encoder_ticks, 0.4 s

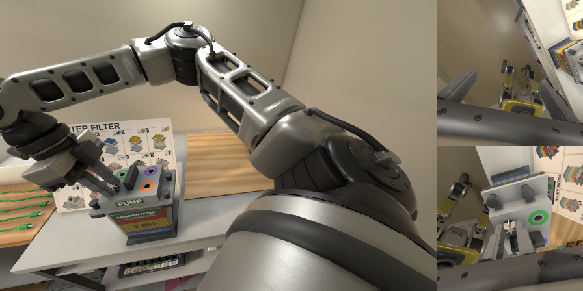R joints 111 19 -107 90 116 -96 22, 411 -91 228, -21 -21 -96, 69 -72 0, 21. L joints 148 40 -116 101 134 -98 54, 362 178 417, 0 0 -100, 0 -100 0, 110. Torso joints 469. Base. Head -54 38. Camera 91 -70 505, 46 -64 -61, -81 -59 0
3307,2264,828,3067,3368,951,2296,21,3734,2503,734,3195,3576,935,2662,110,469,0,0,2048,1433,2479

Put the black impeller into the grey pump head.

3308,2264,828,3066,3369,950,2296,33,3734,2503,734,3195,3576,935,2662,110,469,0,0,2048,1434,2479
